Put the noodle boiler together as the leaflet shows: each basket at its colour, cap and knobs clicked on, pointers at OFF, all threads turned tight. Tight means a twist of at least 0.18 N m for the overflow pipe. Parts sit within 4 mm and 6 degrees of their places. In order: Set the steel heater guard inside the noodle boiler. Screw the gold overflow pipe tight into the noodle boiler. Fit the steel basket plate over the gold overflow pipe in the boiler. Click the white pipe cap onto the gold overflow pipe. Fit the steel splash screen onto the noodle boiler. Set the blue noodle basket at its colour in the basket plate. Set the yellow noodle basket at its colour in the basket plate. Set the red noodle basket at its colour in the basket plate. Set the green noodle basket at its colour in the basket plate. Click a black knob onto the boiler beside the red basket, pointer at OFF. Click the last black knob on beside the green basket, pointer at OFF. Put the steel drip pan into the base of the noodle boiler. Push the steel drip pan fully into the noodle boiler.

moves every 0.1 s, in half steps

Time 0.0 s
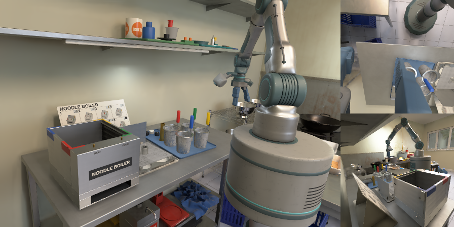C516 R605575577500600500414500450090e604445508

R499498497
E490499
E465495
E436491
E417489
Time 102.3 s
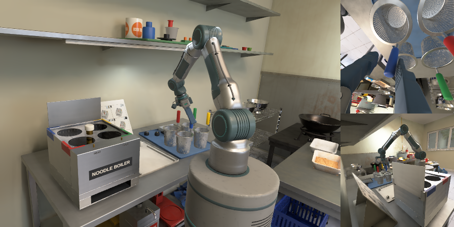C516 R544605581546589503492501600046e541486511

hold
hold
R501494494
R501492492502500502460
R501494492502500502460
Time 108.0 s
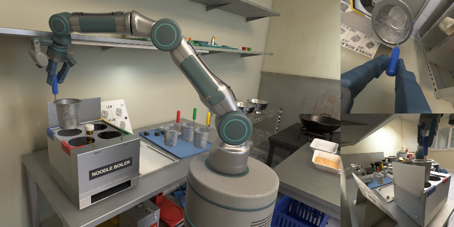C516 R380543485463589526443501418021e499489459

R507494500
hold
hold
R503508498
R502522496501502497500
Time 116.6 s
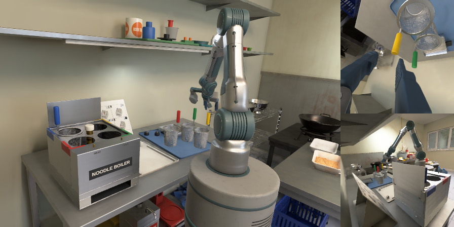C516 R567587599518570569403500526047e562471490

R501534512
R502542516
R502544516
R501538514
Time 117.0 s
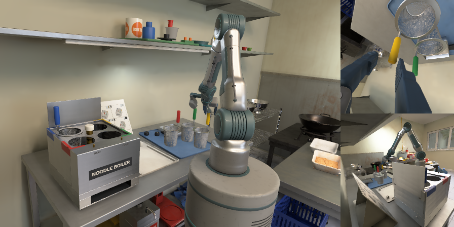C516 R568596602518570569403500525047e561475499

R503534512
R503530512
R502524508
R501516504
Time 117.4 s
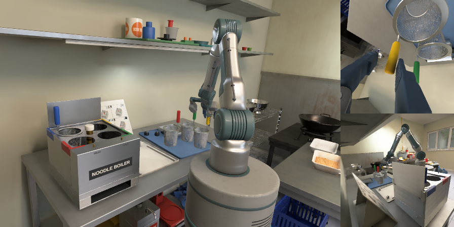C516 R568602605518570569403500525047e561479506

R500506500
hold
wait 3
R505496497500498498500
R508496498501498498460
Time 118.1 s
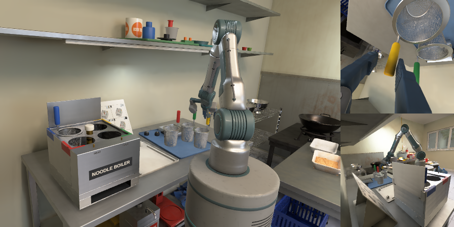C516 R569603605518570570403500524047e561479507

R507496496502500500460
R503498497500500500460
R499498496500500500460
R500498498500500500477
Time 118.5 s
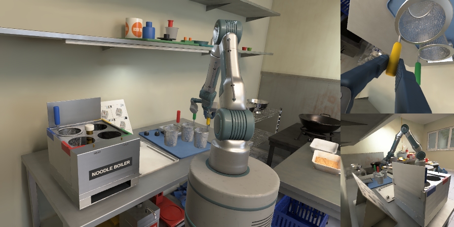C516 R570603605518569570403500524021e562479507

hold
R499496496
R501484494
R502468491
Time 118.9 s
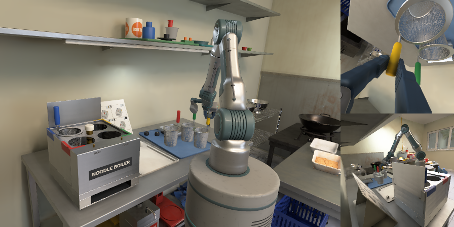C516 R570602605518569570403500524021e562479506

R503444485
R496426476
R473418465500496500500
R444416456500492500500
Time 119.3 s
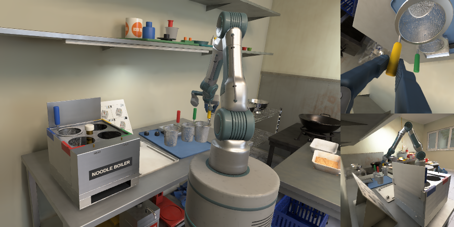C516 R568589601517570570403501523021e562472493

R416420445500488500500
R395424438500486500500
R384430436500484500500
R380438434500480502500
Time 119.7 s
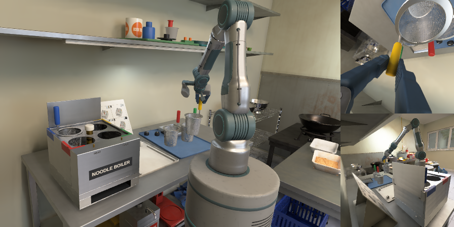C516 R549574589511569571401501514021e560466474

R378444433500478502500
R377446434500478502500
R374450433500476500500
R372452435498474500500
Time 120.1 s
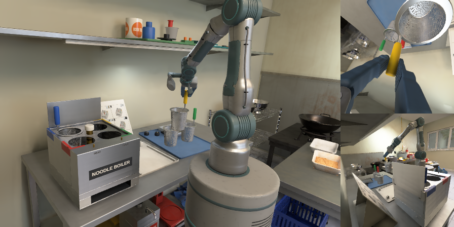C516 R523563576500569572400501499021e561464461

R371454435498474502500
R370454435500474502500
R372454434500472502500
R371454434500472502500
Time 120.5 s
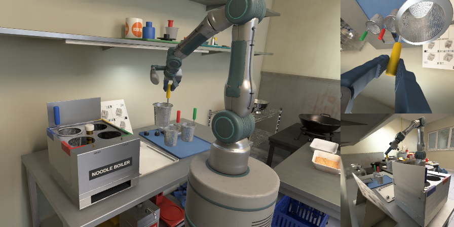C516 R497554563488569571402501481021e563464456

R370456435500474502500
R370458434500474502500
R371458435498474501500
R373458433497474501500
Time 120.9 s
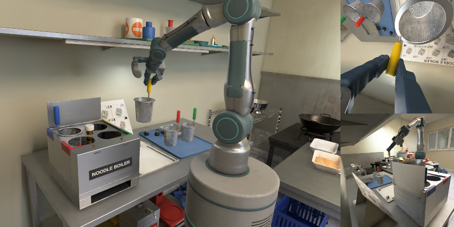C516 R470545549475570567407501464021e560464457

R372460432499476502500
R371466432499478502500
R369472431500478500500
R371478431500480500500
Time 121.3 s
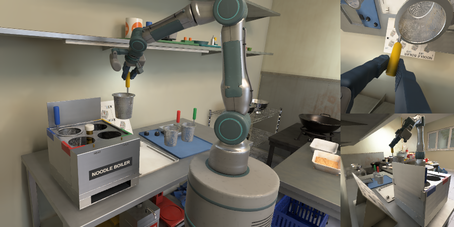C516 R443538536465570562413501450021e550466460

R383490434501484503500
R398500440501488503500
R418512453501490503500
R437520464499492502500
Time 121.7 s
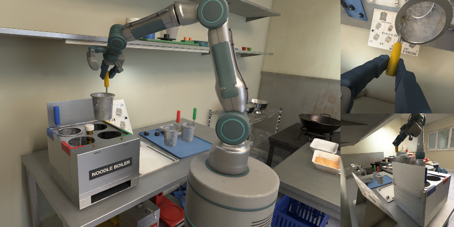C516 R421538524460570559418501443021e536469461

R460522477
R479514485
R493506492500498500500
hold
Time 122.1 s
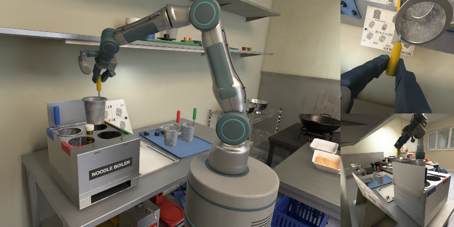C516 R415542521458570558419501441021e531470461

hold
hold
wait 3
R507496500
hold
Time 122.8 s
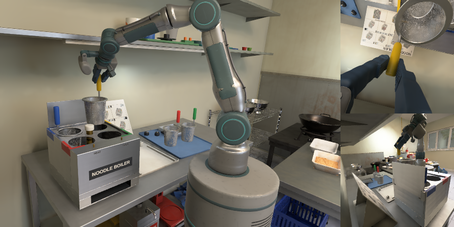C516 R415542521458570558419501441021e531470461

hold
hold
R504506498500498500500
R502520497500496500500
R501538498500494500500
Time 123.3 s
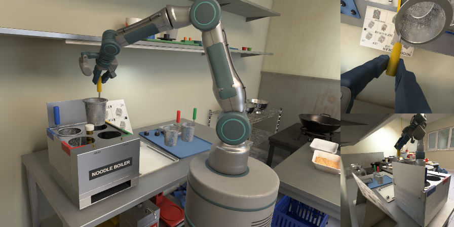C516 R415545521457570557420501440021e531470462

R500552497501494498500
R501570498
R504578498
R504578498
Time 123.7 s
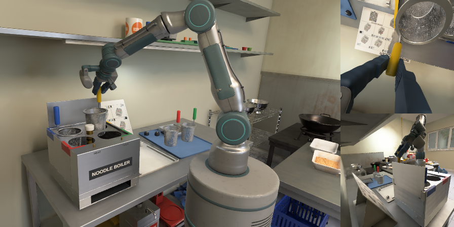C516 R415559521456570557422502438021e526472463

R504572498
R504556498
R504540498
R505528497
